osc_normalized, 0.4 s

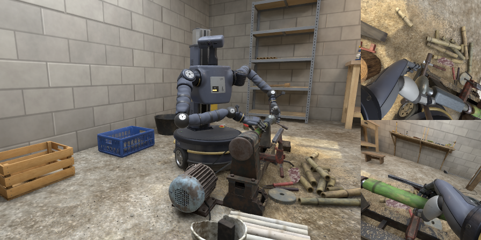R 416 118 345, 4 56 -83, 78 50 38, 32, tips 15 20 124, 22 67 125, 5 66 125, -11 65 121, -28 87 110. L 179 518 364, 42 -76 -50, -20 -61 77, 96, tips 23 7 123, 21 -105 125, 4 -105 125, -13 -106 122, -28 -102 103. Base. Camera 1443 -948 679, -88 43 -19, 44 90 0

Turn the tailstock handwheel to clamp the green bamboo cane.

[0.000, 0.000, 0.000, 0.000, 0.000, 0.000, 0.65, 0.000, 0.000, 0.000, 0.000, 0.000, 0.000, 0.000, 0.000, 0.000, 0.000, 0.000, 0.000, 0.000, 0.000, 0.000, -0.276, -0.181, -0.388, 0.000, 0.000, 0.000, -0.85, -0.006, -0.021, 0.004, 0.000, 0.000, 0.000, 0.000, 0.000, 0.000, 0.000, 0.000, 0.000, 0.000, 0.000, 0.000, 0.000, 0.000, 0.000]
